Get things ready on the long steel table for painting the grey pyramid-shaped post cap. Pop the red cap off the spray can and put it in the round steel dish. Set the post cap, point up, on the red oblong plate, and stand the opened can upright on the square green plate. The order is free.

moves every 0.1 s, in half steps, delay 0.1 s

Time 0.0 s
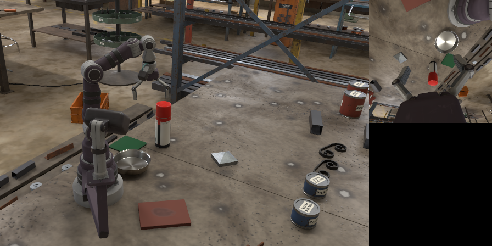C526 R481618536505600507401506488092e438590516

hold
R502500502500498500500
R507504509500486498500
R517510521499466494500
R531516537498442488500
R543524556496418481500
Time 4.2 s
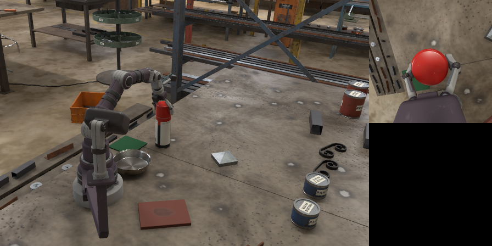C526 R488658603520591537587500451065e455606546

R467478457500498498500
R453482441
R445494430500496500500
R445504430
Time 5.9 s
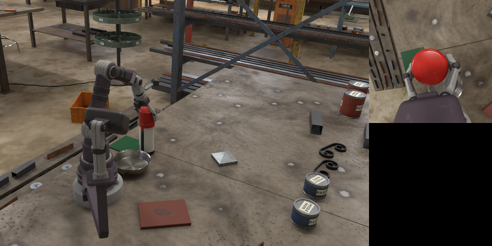C526 R472658587519590538588501453065e445593531

R500494500507500511500
R502492498507500511500
R503494496506500513500
R502494498506500513500
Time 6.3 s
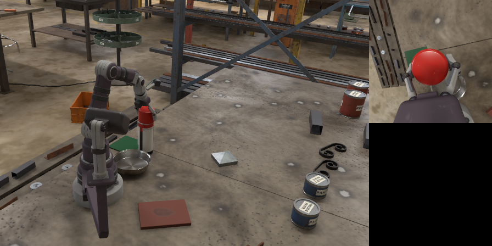C526 R472657587513590541588509454065e446593530

R500484500
R500472502502500502500
R498458502497500492500
R498452502492500485500
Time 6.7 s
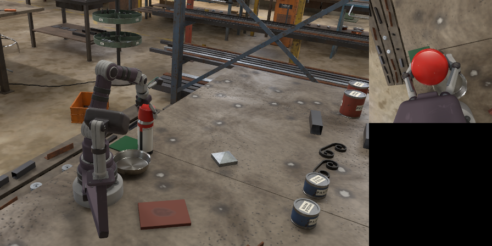C526 R472653587511590543588511454065e446592529

R498452502490500485500
R498458502492500487500
R498472502495500491500
hold
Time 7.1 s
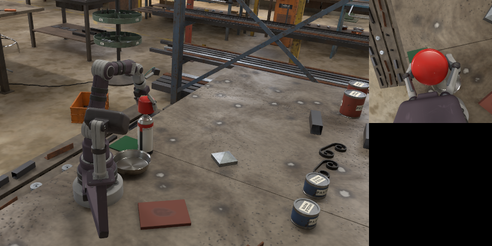C526 R472646588519591538588501453065e443592527

R498498500498500498500
R500500500
hold
hold
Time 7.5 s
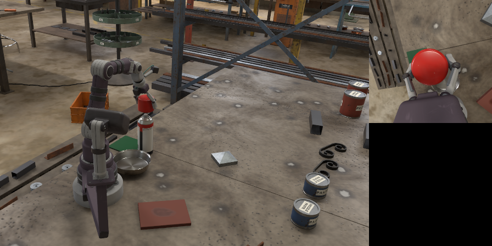C526 R472645588520591538588500453065e443592527

R497500490500494500500
R493500477500486500500
R487502460500476500500
R483504447500468500500
R480510441500462500500
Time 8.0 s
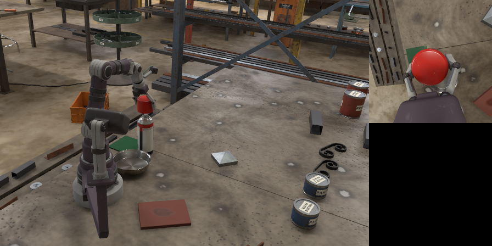C526 R470645583516590539592500462065e441590522

R478518438498458500500
R478532438498456500500
R478544440498456500500
R480560443500456502500
